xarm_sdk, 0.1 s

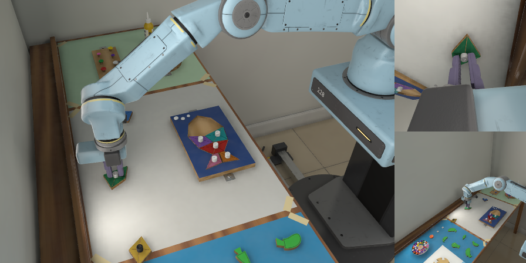R 751 -1 26, -1 1 -100, 98 -17 -1, 14. Base. Camera 774 637 690, -24 -71 -67, -94 33 -1
arm.set_servo_cartesian([751.3, -1.2, 25.9, -179.6, -0.6, 80.0])
arm.set_gripper_position(160)
base.move(0.0, 0.0, 0.0)

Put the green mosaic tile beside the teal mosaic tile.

arm.set_gripper_position(96)
